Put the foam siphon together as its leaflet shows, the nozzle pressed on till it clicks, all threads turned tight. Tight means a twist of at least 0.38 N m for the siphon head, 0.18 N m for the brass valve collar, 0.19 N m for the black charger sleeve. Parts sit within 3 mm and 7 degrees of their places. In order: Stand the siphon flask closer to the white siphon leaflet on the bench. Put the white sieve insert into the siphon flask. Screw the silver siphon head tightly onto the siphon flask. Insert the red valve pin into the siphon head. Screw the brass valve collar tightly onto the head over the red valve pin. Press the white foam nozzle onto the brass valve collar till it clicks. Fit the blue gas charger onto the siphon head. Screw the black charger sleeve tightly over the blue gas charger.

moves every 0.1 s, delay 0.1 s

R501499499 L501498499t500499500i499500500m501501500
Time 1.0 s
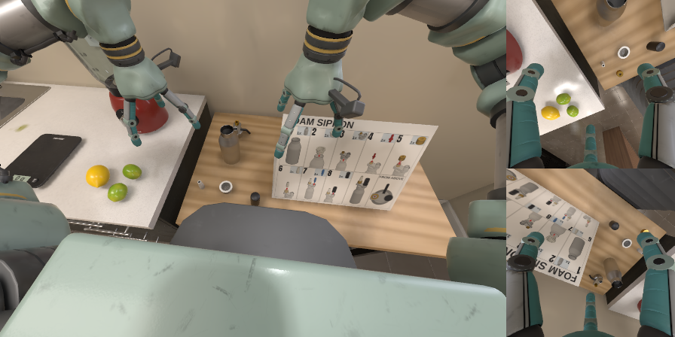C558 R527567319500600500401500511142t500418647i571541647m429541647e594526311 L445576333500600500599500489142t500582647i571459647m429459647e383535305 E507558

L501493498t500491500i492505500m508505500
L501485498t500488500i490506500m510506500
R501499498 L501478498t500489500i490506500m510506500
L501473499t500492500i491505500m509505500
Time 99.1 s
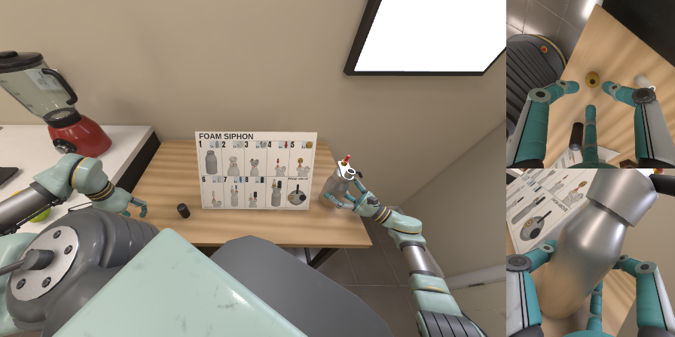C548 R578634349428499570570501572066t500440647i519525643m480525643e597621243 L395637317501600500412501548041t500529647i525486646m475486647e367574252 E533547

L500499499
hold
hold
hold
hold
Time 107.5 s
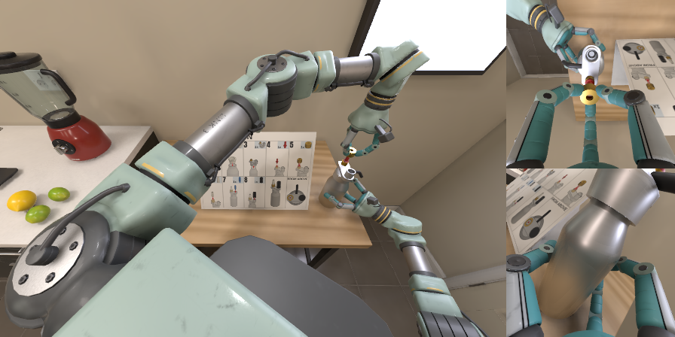C548 R578634349428499570570501572063t500440646i515524642m483525643e596621243 L576590352500600500412500453021t500517646i517490646m483490646e506536336 E533547

L498506499
Rt500523499i500486499m498483499 L498507499
L499507499
L499507500
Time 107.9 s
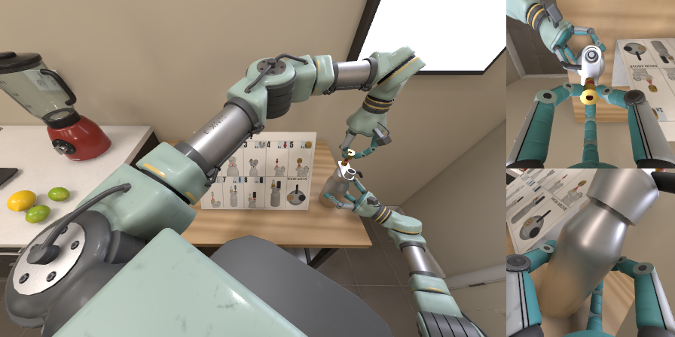C548 R578634349428498570570501572063t500440646i515524643m482525643e596621243 L576593352500600500412500453021t500517646i517490646m483490646e506537337 E533547

Rt500522499i501487499m497484499 L499507500
Rt501521499i502487499m496484499 L498507499
Rm495484499 L498507499
Rt500520500i503488500 L498506499
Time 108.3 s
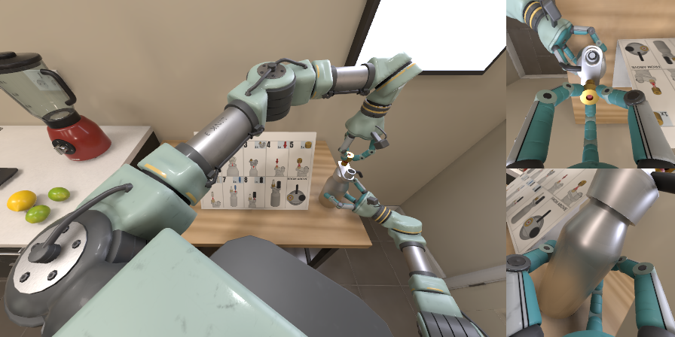C548 R578634349428498570570501572063t500440646i516524643m482525643e596621243 L576595352500600500412500453021t500517646i517490646m483490646e506539337 E533547

L498506499
Ri502487499 L498506499
Rt500523499i500487499m497484499 L498507500
Rt500524499i499487498m498483498 L498506500
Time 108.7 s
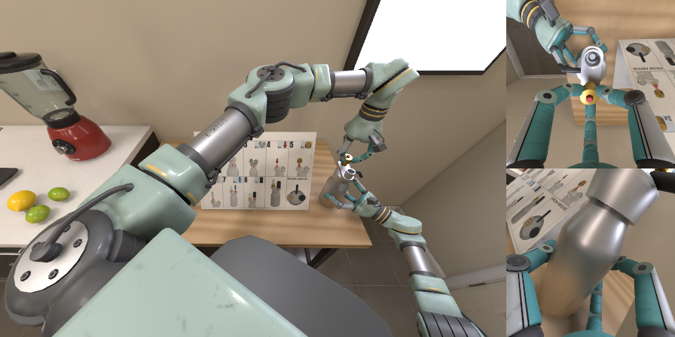C548 R578634349428498570570501572063t500439646i516524643m482524643e596621243 L576597351500600500412500453021t500517646i517490646m483490646e506540338 E533547

Rt500525499i499486498m499483498
hold
Rm498483498
Ri500486498
hold
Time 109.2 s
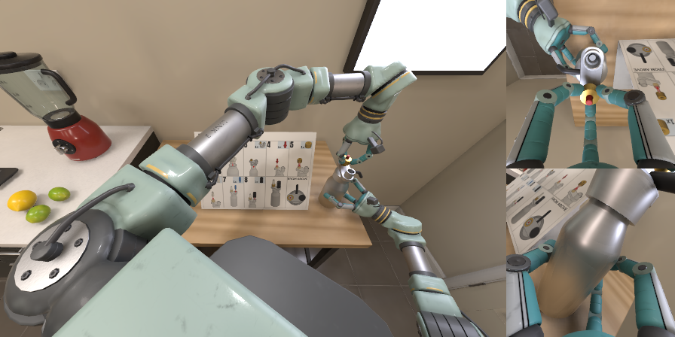C548 R578634349428498570570501572063t500439646i515523643m482524643e596621243 L576599352500600500412500453021t500517646i517490646m483490646e506541338 E533547

Li474514483
L499501500500508500500
L499501500500521500500
L499501501500538500500
L499501501500555500500
L499501501500566500500
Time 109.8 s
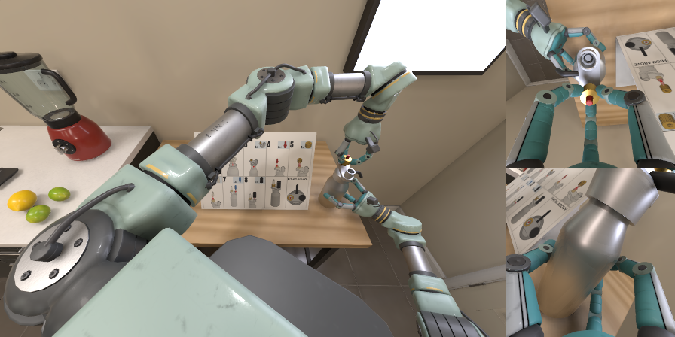C548 R578634349428499570570501572063t500439646i515523643m482524643e596621243 L576599352500600500403500476021t500517646i516489646m483491646e506540338 E533547

L499501501500572500500i476516484
L499501501501574500500
Rm497482498 L499501501501575500500
L499501500500576500500
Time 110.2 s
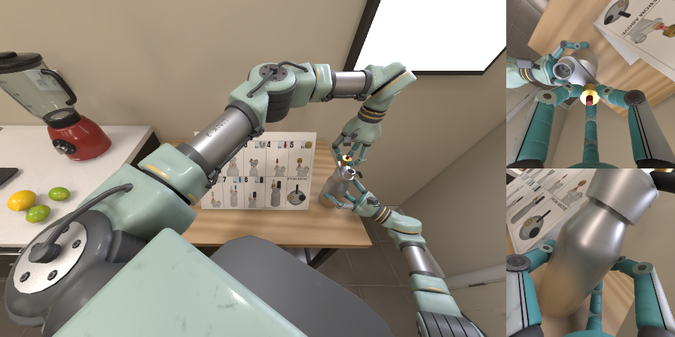C548 R578634349428498570570501572063t500439646i515523643m482524643e596621243 L576599352500600500413500550021t500517646i517489646m483491646e507538337 E533547

L499501500500576500500
L500501500500576500500m527513483
L500501500500576500500
L500501500500576500500
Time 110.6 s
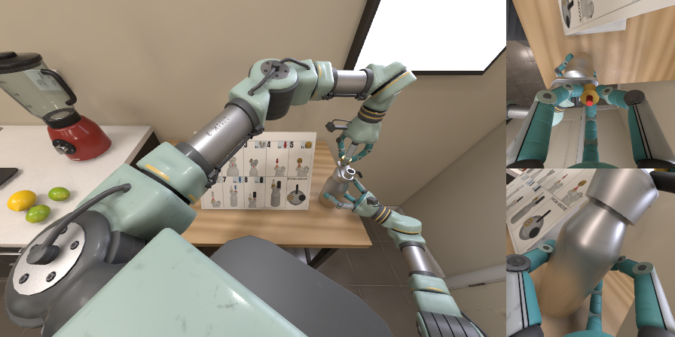C548 R578634349428498570570501572063t500439646i515523643m482524643e596621243 L576599352500600500468500595021t500517646i517489646m483491646e507537337 E533547

L500501499500576500500
L499501499500576500500
L499501499500576500500
L499501499500576500500
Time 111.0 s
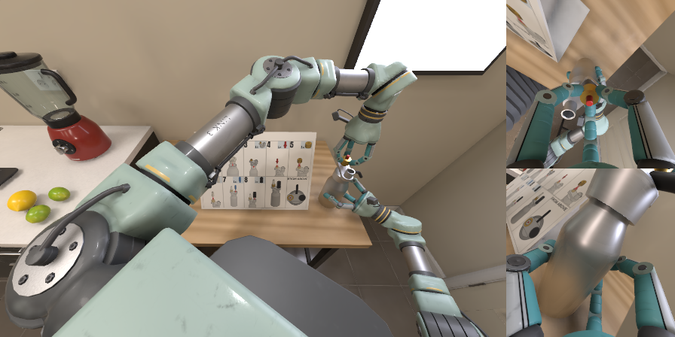C548 R578634349428498570570501572063t500439646i515523643m482524643e596621243 L576599352500600500556500583021t500517646i517489646m483490646e508536336 E533547

L499501499500575500500
L499501499500575499500
L498501499500576499500
L498501499500576500500
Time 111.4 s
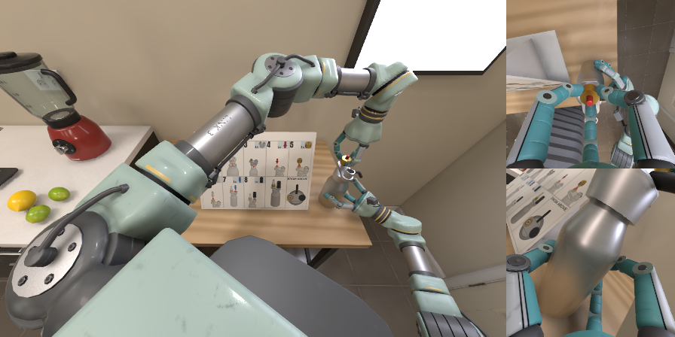C548 R578634349428498570570501572063t500439646i515523643m482524643e596621243 L576599352500600500599500516021t500517646i517489646m483490646e508535335 E533547

L498501499501576500500i476517483
L498501499501576500500
L498501500500576500500
L498501500500576500500
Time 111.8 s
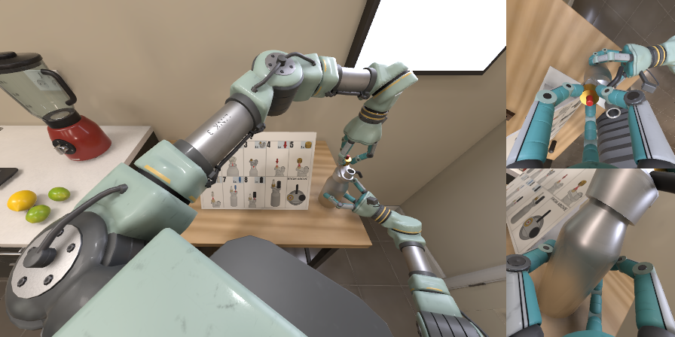C548 R578634349428498570570501572063t500439646i515523643m482524643e596621243 L576599351500600500579500438021t500517646i517490646m483490646e508534335 E533547

Ri501485498m497481498 L498501500500575500500
L498501500500575500500
L498501500500575500500
L498501501500571500500
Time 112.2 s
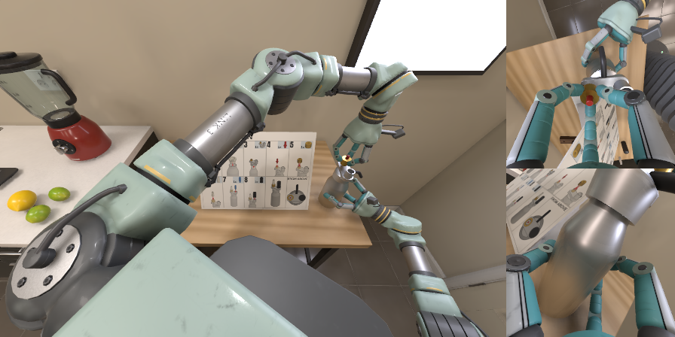C548 R578634349428498570570501572063t500439646i515523643m482524643e596621243 L576599351500600500509500400021t500517646i517490646m483490646e508533335 E533547

L498501501500563499500
L498501500500548499500
L498501500500529500500
hold
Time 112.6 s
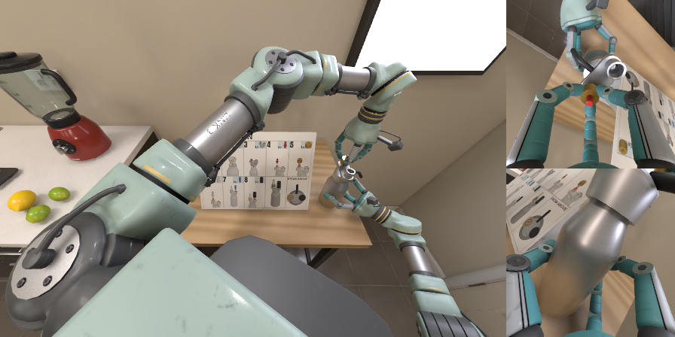C548 R578634349428499570570501572063t500439646i515523643m482523643e596621243 L576599352500600500447500415021t500517646i517491646m484490646e507533335 E533547

L499500500
hold
Li475515484m525514484
hold
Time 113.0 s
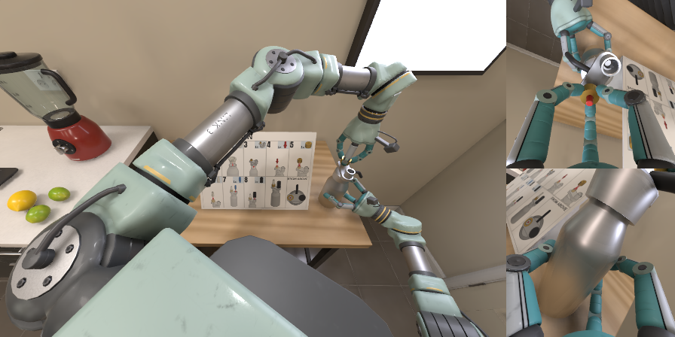C548 R578634349428499570570501572063t500439646i515523643m482523643e596621243 L576599352500600500441499419021t500517646i517491646m484490646e507532335 E533547

Lt500489495i487508493m514508493
Lt500501500i500501500m501500500
L499498500500492499500t500501500i501499500m499499500
L499497500500478499500t500502500i502499500m498498500
L500495500500459500500t500502500i503498500m498498500
L500493501500442500500i502499500
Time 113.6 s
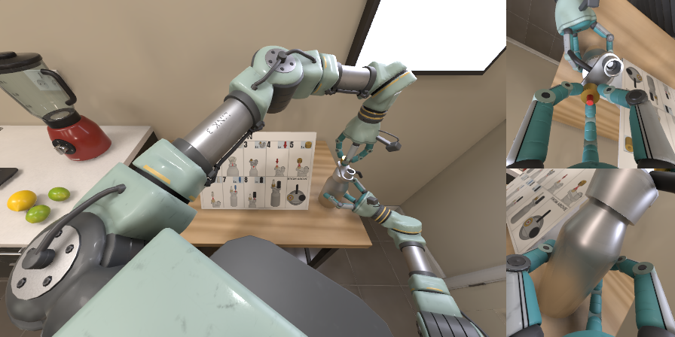C548 R578634349428498570570501572063t500439646i515523643m482523643e596621243 L576599352500600500452500413027t500521647i520490646m481489646e507532335 E533547

L500492500500430500500t500501499
Rt500526498i501484498m498480498 L499494500500424500500i499501500
L499496500500421500500
L499497500500420500500
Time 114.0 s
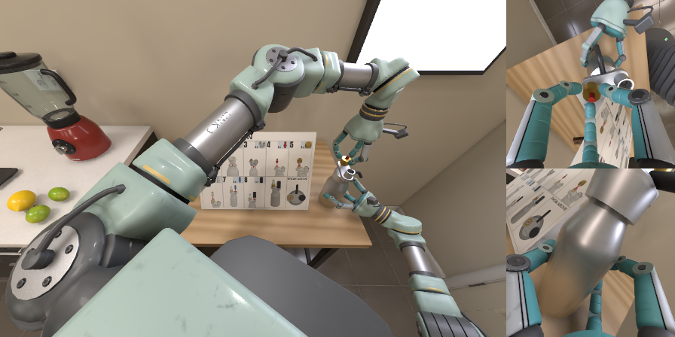C548 R578634349428499570570501572063t500439646i516523643m482523643e596621243 L576597352500600500534500406030t500523646i520489646m480488647e508532334 E533547

L499498499500420500500
Ri502485498m496481498 L499499499500420500500t500501500i500499500e502507500
L498499499500420500500
Rt500525499i503486499m495482499 L498499499500420500500
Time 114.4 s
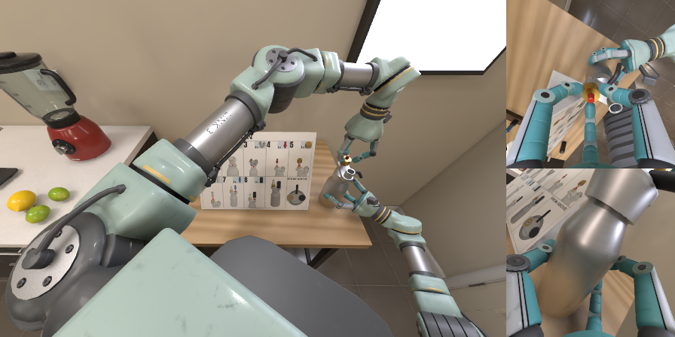C548 R578634349428499570570501572063t500439646i516523643m482523643e596621242 L576597352500600500594500466030t500523646i520489646m480487647e508533334 E533547

L498499499500420500500
L498499499500420500500
Ri502485498m496481498 L498500499500420500500
L498500499500420500500
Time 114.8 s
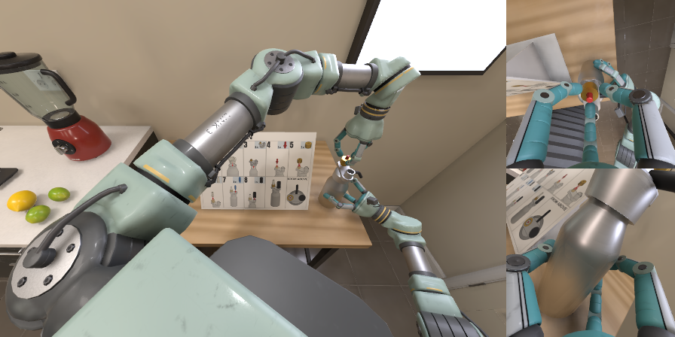C548 R578634349428499570570501572063t500439646i516523643m482523643e596621242 L576597352500600500586500550031t500523646i520489646m480487647e507533335 E533547

L499499499500420500500t500501501m499500500
L499499499500420500500i501499501
Rt500526498i501485498 L499498499500420500500
L498499499500420500500
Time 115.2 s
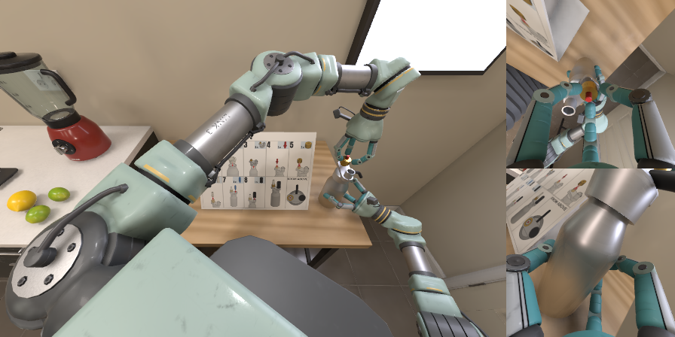C548 R578634349428499570570501572063t500439646i516523643m482523643e596621242 L576597352500600500517500599032t500524647i521488647m479487647e507534335 E533547

L498499500500420500500e502511501
L498499500500420500500
L498499499500420500500
L498499499500420500500
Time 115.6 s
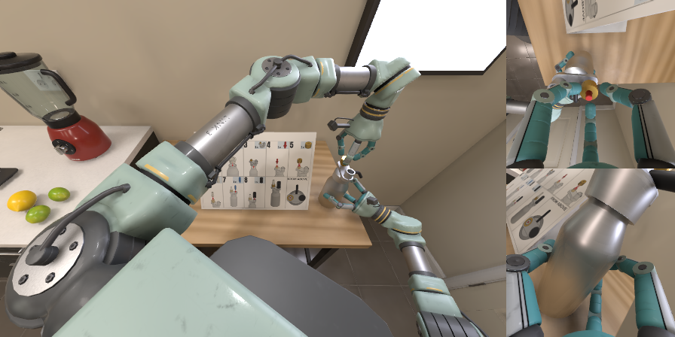C548 R578634349428499570570501572063t500439646i516523643m482523643e596621243 L576597352500600500444500583033t500524647i521488647m479487647e507536336 E533547

L499500499500420500500
L499502499500420500500
L499504499500425499500
L498505499500434499500
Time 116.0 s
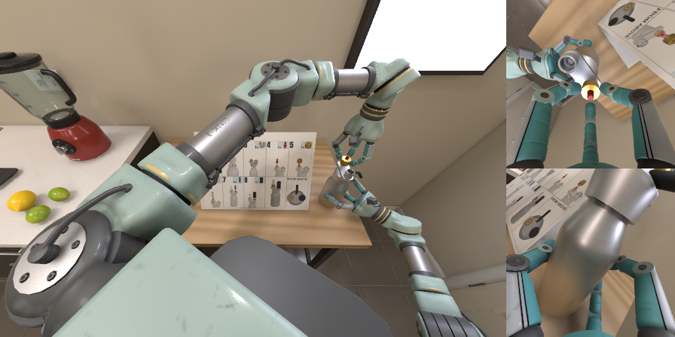C548 R578634349428499570570501572063t500439646i516523643m482523643e596621243 L576597352500600500400500510033t500524647i521488647m479487647e507538336 E533547

L498504499500451500500
L498502499500470500500
hold
hold
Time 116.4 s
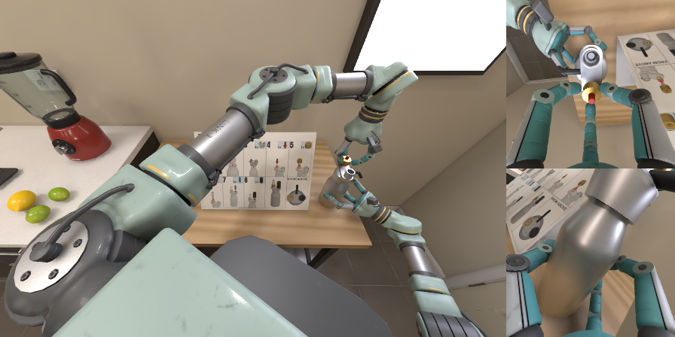C548 R578634349428499570570501572063t500439646i516523643m482523643e596621242 L576599352500600500409500458033t500525647i521488647m479487647e507540337 E533547

hold
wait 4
L497499500
Rt500526499i502485499
hold
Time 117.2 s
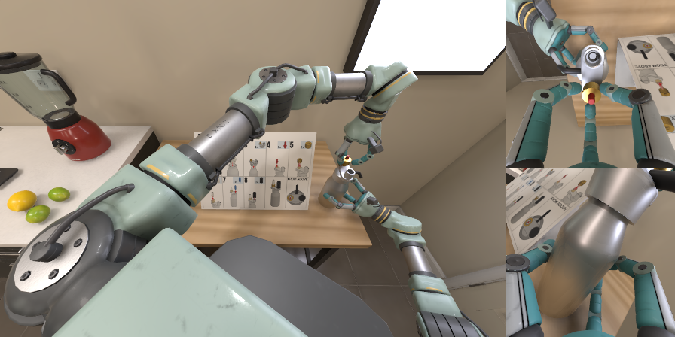C548 R578634349428499570570501572063t500439646i516523643m482523643e596621243 L576599352500600500410500457033t500525647i521488647m479487647e507540337 E533547

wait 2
L498500499t500494500i495503500m504503500
Rt500525499i503485499m495482499 L498501499500502500500
L498501499500515500500t500494500i495503500m504503500
L499500500500531500500t500500499i499501499m505503500
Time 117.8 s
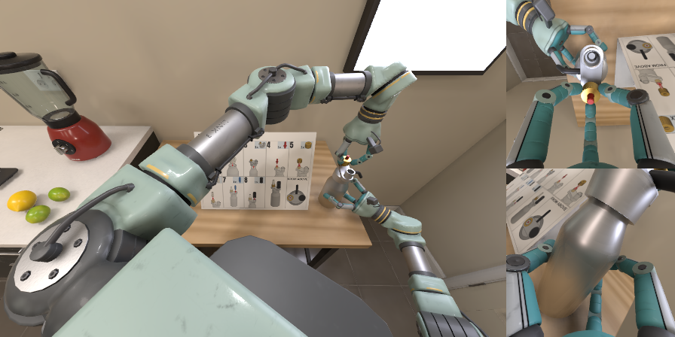C548 R578634349428499570570501572063t500439646i516523643m482523643e596621243 L576599352500600500409500458026t500521648i519489648m482490647e506540337 E533547

L499500500500551500500m505503500
Rt500524499m495483499 L499500500500565500500t500490496i488508494m510505495
L499500499500574500500t500480492i478514488m518509489
Ri504486499m494484499 L499500499500578500500t500480491i478515487
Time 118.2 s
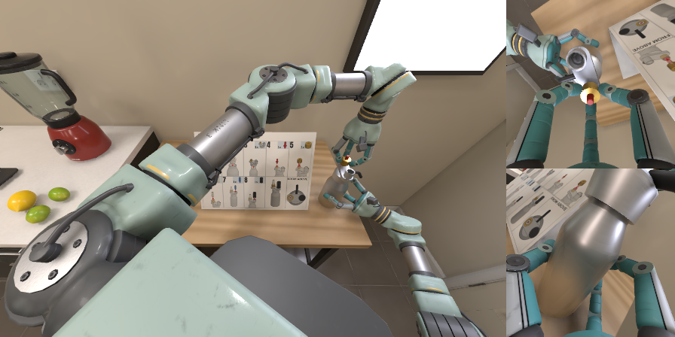C548 R578634349428499570570502572063t500439646i516523643m482523643e596621243 L576600352500600500401500511023t500521647i518488647m485492647e507539337 E533547

L499499499500579499500t500483492i480515488
L499499499500580499500t500482491i478518486m519509488
Ri503485499m495483499 L499499499500580499500t500480490i476520484m522510486
Rt500526499i502484498m496482498 L499499499501580500500t500482491i479519486m520509488
